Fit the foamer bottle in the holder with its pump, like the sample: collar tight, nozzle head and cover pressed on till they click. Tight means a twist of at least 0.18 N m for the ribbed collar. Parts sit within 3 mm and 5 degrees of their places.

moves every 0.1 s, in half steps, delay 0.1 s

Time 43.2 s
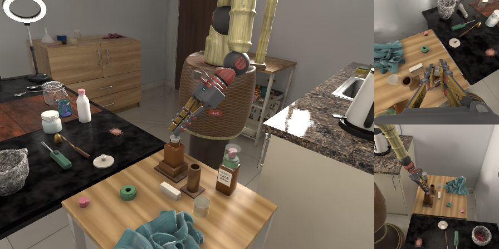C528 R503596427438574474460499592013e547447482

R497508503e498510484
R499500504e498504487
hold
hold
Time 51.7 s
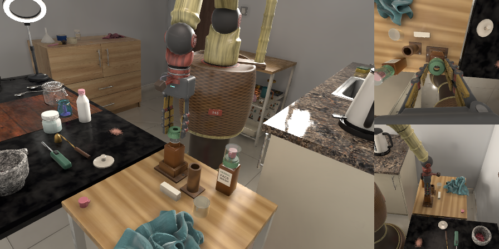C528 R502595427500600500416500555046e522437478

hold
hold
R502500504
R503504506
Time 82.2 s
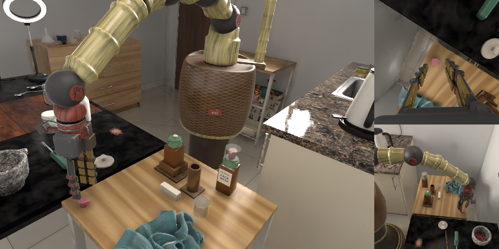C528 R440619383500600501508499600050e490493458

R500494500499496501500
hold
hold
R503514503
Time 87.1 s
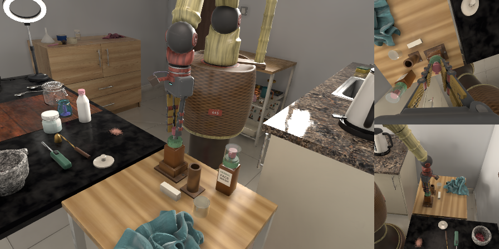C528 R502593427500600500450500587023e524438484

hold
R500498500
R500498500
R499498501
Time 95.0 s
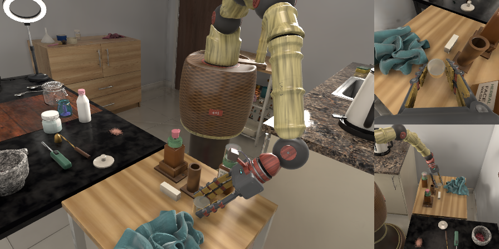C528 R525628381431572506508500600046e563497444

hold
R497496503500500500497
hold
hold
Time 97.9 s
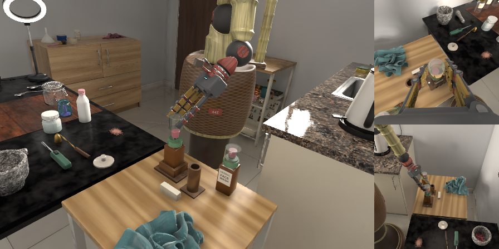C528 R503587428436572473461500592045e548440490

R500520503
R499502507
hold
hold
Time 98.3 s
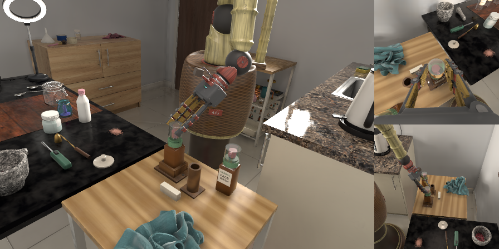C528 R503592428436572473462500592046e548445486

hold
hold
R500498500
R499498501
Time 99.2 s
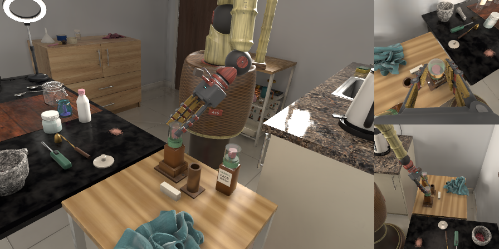C528 R503592427436572473462500592046e548445486

R499508501501478499500
R497510503500494497500
R497506500499518499500
R500502497500532500500
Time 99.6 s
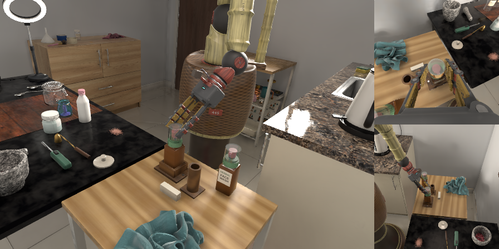C528 R503594427439573469455500589046e546446487

R501500499501532501500
R499498501500506500500
R499498504499478499500
R497500509499464499500
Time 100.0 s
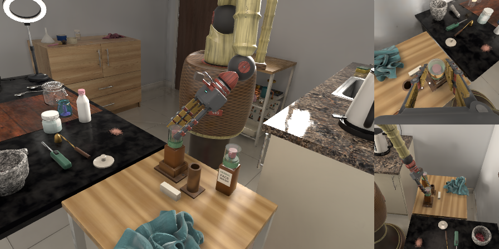C528 R503594426435572478467499594046e548447483

R497500509500468500500
R497500503500494500500
R500502500500518500500
R503502497500520500500
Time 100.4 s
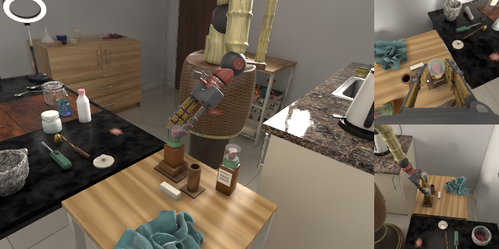C528 R503595427438572469456500590046e547447485

hold
hold
hold
hold
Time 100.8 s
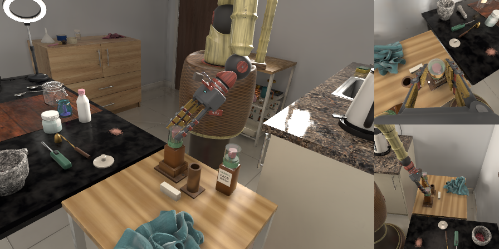C528 R503595427436572474461500592046e548448484

R497498503501500499510
hold
R499498501500500500500
hold
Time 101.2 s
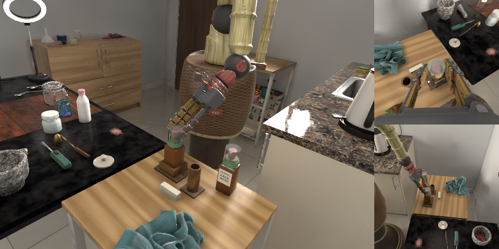C528 R503595427437573474461500592046e547448484

hold
R497496503
R497494503500500500504
R499482501
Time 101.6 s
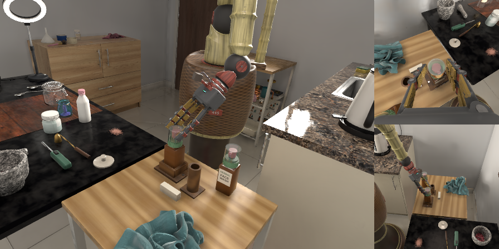C528 R503595427436573474461500592056e547448484

R499466501
R499452501
R496448502
R490462493
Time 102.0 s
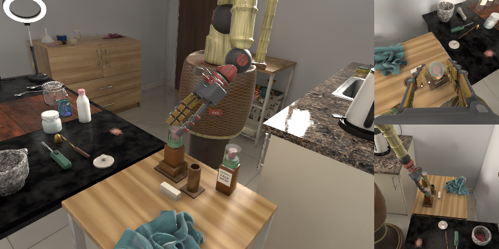C528 R503588427436573473461500592060e547441489

R486484486499500499500
R488496489
hold
hold
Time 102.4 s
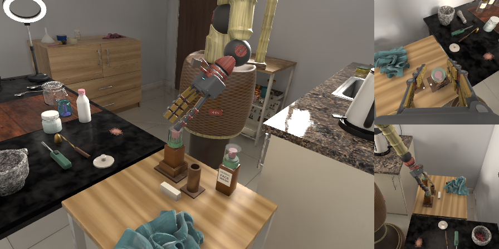C528 R501585425437573473461500592060e546440489

R500496503500500500460
R499496501500500500460
R499498501500500500460
hold
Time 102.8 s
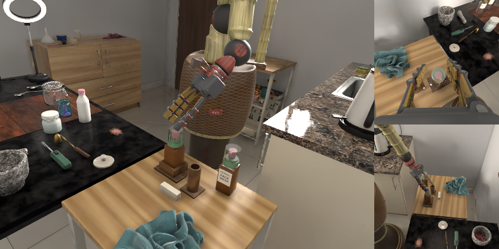C528 R501585425437573473461500592060e546440489

R497498503500500500460
R497496503500500500460
R499496501500500500460
R500498503500500500466
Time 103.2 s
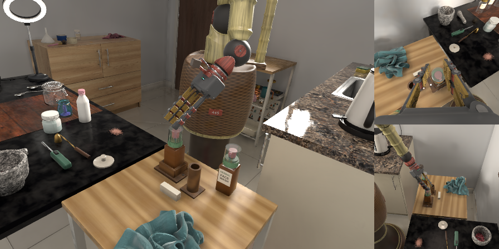C528 R501585425437573473461500592029e546440489

hold
hold
R499496501
hold
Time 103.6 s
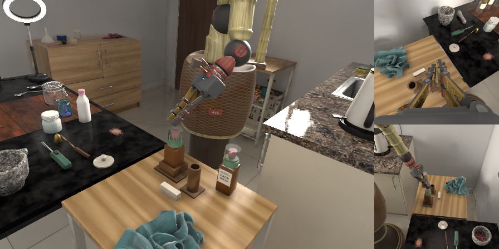C528 R501585425437573473461500592000e546440489

R499498501
R497510503
R497520503
R500522503
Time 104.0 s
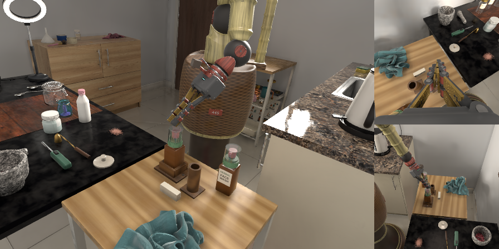C528 R501586425437573473461500592000e546441488

R502522504
R499522504
R497522503500500497500
hold
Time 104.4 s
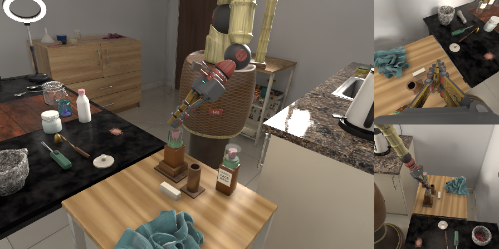C528 R501587425436572473461500592000e547443487

hold
R497500503500500497540
R503480506499500499540
R523460514497500500540
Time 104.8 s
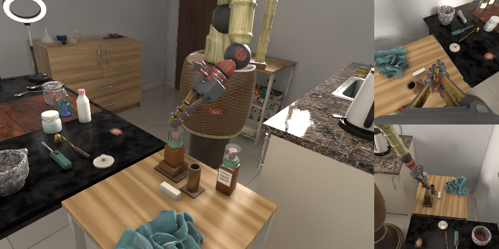C528 R501587425436572473461500592000e546442487

R552448527499500501540
R572454538500500500540
R581466539500500500540
R584476536500500500540
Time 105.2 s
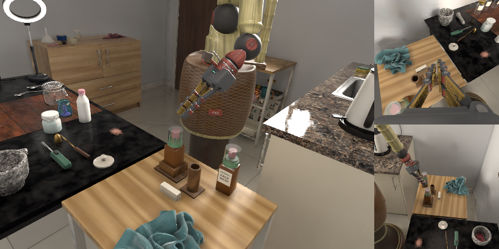C528 R511579429436572472461501592008e552435495

R577478532500502500540
R560482527501502499540
R539486520501500499538
R517492511
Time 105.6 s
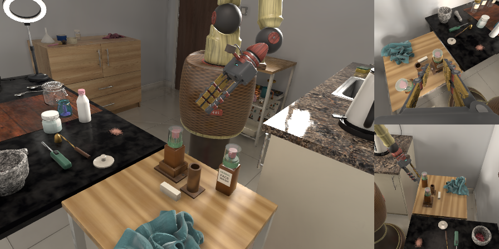C528 R527574436436572472461501592042e560431501

R503496506
hold
hold
hold
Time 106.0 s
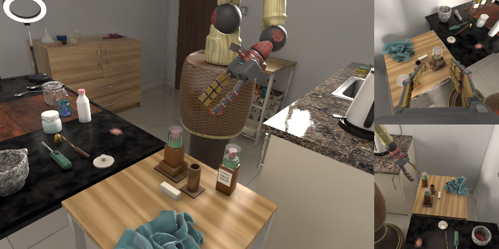C528 R530574437436572472461501592071e561431502

hold
R499496504
hold
R499498504
hold
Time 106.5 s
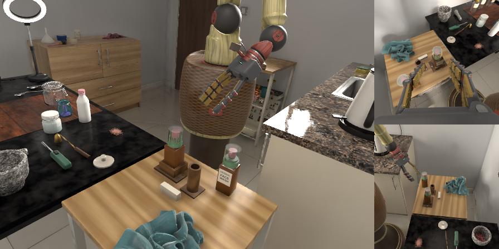C528 R530574437436572472461501592071e561431502

hold
hold
hold
hold
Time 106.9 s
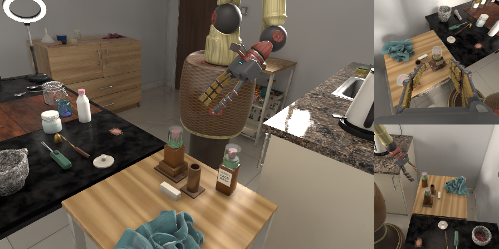C528 R530574437436572472461501592071e561431502

hold
hold
hold
hold
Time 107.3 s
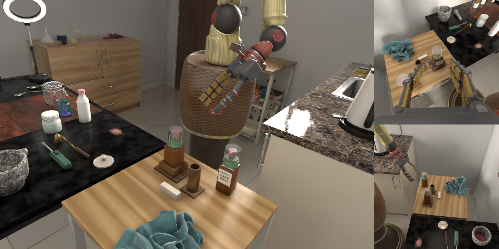C528 R530574437436572472461501592071e561431502

done
